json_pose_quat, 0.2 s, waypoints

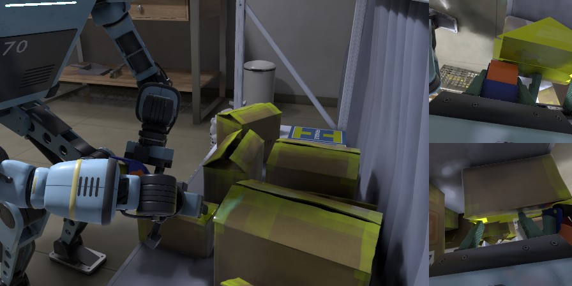R 513 62 418, -19 75 -63, -97 -24 0, 75. L 395 39 435, 4 -46 -89, 100 8 1, 58. Base. Camera 917 -536 899, -44 80 -40, 88 48 0
{"right": {"position": [0.513, 0.062, 0.418], "rotation": [0.264, -0.711, 0.557, 0.340], "gripper": 0.075}, "left": {"position": [0.395, 0.039, 0.435], "rotation": [0.177, 0.659, 0.714, -0.159], "gripper": 0.058}, "base": [0.000, 0.000, 0.000]}

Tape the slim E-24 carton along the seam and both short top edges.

{"right": {"position": [0.512, 0.060, 0.410], "rotation": [0.257, -0.713, 0.559, 0.336]}, "left": {"position": [0.394, 0.044, 0.446], "gripper": 0.048}}
